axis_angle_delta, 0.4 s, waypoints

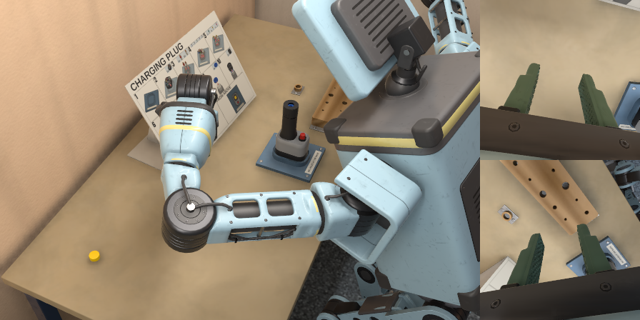R 395 -255 227, 0 -1 -100, -97 23 0, 40. L 468 277 163, 0 0 -100, 15 -99 0, 47. Base. Camera -183 931 1091, 44 -55 -71, -78 -63 0

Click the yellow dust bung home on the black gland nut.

right position: 0.0 0.0 0.0
left position: 3.7 13.5 -3.9; rotation: -0.02 -0.01 1.00 16.2
base: 0.0 0.0 0.0
